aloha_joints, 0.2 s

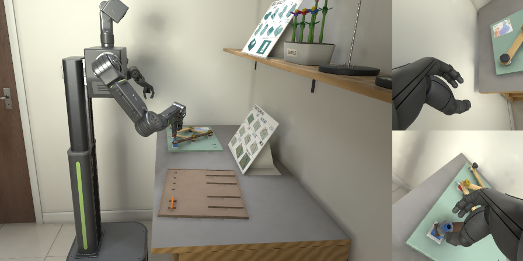R joints 35 17 -64 95 56 -63 -31, 390 76 90, 0 0 -100, 0 100 0, 36, tips 12 15 104, 20 63 105, 5 64 105, -8 34 55, -18 33 50. L joints -55 27 61 137 48 -70 21, 229 498 225, 1 0 -100, -85 -53 -1, 32, tips 13 -17 105, 20 -61 106, 5 -61 106, -8 -34 55, -18 -33 50. Torso joints 860. Base. Camera 304 -1621 657, 12 95 -30, 99 -11 3
[-0.957, 0.476, 1.063, 2.393, 0.832, -1.224, 0.373, 0.39, 0.013, -0.017, 0.105, 0.020, -0.061, 0.106, 0.005, -0.061, 0.106, -0.008, -0.034, 0.055, -0.018, -0.033, 0.050, 0.605, 0.296, -1.125, 1.661, 0.980, -1.095, -0.533, 0.45, 0.012, 0.015, 0.104, 0.020, 0.063, 0.105, 0.005, 0.064, 0.105, -0.008, 0.034, 0.055, -0.018, 0.033, 0.050, 0.860, 0.000, 0.000, 0.000]

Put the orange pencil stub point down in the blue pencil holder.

[-0.957, 0.476, 1.064, 2.393, 0.832, -1.223, 0.372, 0.40, 0.013, -0.016, 0.105, 0.020, -0.061, 0.106, 0.005, -0.061, 0.106, -0.008, -0.034, 0.055, -0.018, -0.033, 0.049, 0.606, 0.296, -1.125, 1.662, 0.982, -1.098, -0.533, 0.45, 0.012, 0.015, 0.104, 0.020, 0.064, 0.105, 0.005, 0.064, 0.105, -0.008, 0.034, 0.055, -0.018, 0.033, 0.050, 0.860, 0.000, 0.000, 0.000]
